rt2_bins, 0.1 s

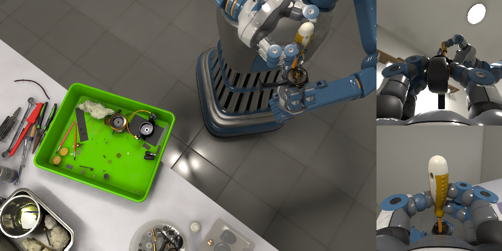R 427 -173 465, 78 62 3, 61 -75 -27, 12, tips 0 -18 107, 15 17 109, -15 16 108. L 433 -129 321, 7 -19 98, -100 -7 6, 23, tips 0 23 115, 15 -22 117, -15 -22 117. Camera 687 -402 901, -31 4 -95, 14 99 0

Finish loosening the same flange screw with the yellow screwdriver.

0 128 128 127 129 128 135 255 128 128 128 128 128 128 128 128 128 129 126 127 125 136 87 239 128 128 128 128 128 128 128 128 128
